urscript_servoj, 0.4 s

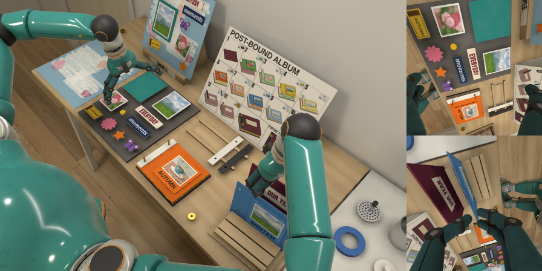R joints 114 91 -67 101 118 -99 -122, 464 -303 213, -8 17 -98, -95 27 13, 8, tips 0 -12 144, 12 12 146, -12 12 146. L joints 120 83 -78 112 -77 82 38, 504 223 171, 16 -10 -98, 93 -31 18, 126, tips 0 94 133, 12 -93 134, -12 -93 134. Torso joints 387. Base. Camera 46 -483 963, 46 41 -79, 67 -74 1
servoj([1.9884, 1.5833, -1.1768, 1.7658, 2.0533, -1.7276, -2.1355]) # right
rq_move(240) # right
set_thumb([0.000, -0.012, 0.144]) # right
set_index([0.012, 0.012, 0.146]) # right
set_middle([-0.012, 0.012, 0.146]) # right
servoj([2.0967, 1.4488, -1.3554, 1.9520, -1.3412, 1.4341, 0.6557]) # left
rq_move(0) # left
set_thumb([0.000, 0.094, 0.133]) # left
set_index([0.012, -0.093, 0.134]) # left
set_middle([-0.012, -0.093, 0.134]) # left
set_torso([0.387])
set_base([0.000, 0.000, 0.0000])

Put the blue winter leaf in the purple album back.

servoj([1.9412, 1.6468, -1.2245, 1.6394, 2.0338, -1.7622, -2.5881]) # right
rq_move(231) # right
set_thumb([0.000, -0.016, 0.145]) # right
set_index([0.012, 0.014, 0.147]) # right
set_middle([-0.012, 0.014, 0.147]) # right
